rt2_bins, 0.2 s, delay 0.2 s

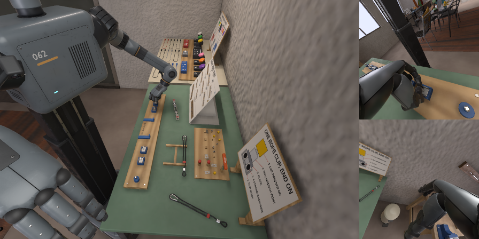R 477 -283 532, 0 0 -100, 100 0 0, 96, tips 17 -13 122, 29 106 123, 6 107 125, -18 107 121. L 75 492 63, -17 10 -98, 29 96 4, 0, tips 17 -36 108, 24 -52 109, 6 -44 67, -13 -42 60. Base. Camera 671 -300 794, -34 65 -68, 88 47 2

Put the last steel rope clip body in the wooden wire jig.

0 128 128 128 128 128 128 0 128 128 128 128 128 128 128 128 128 128 128 128 128 128 125 128 128 129 255 128 128 128 128 128 128 128 128 128 128 128 128 128 128 128
